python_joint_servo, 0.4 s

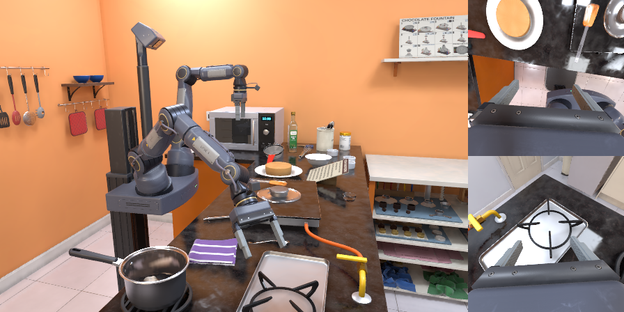R joints 26 46 -13 60 -38 23 40, 627 -641 979, 48 -51 -71, -74 -68 0, 98. L joints -8 -1 3 91 -20 93 11, 362 258 1209, 0 0 -100, 0 -100 0, 110. Torso joints 545. Base. Camera 746 -1455 1430, -23 94 -24, 97 24 -1
right.servo_j([0.452, 0.805, -0.225, 1.046, -0.664, 0.399, 0.696])
right.gripper.move(0.098)
left.servo_j([-0.141, -0.017, 0.058, 1.595, -0.342, 1.631, 0.189])
left.gripper.move(0.110)
torso.move(0.545)
base.move(0.000, 0.000, 0.000)

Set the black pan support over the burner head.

right.servo_j([0.467, 0.827, -0.229, 1.005, -0.655, 0.403, 0.698])
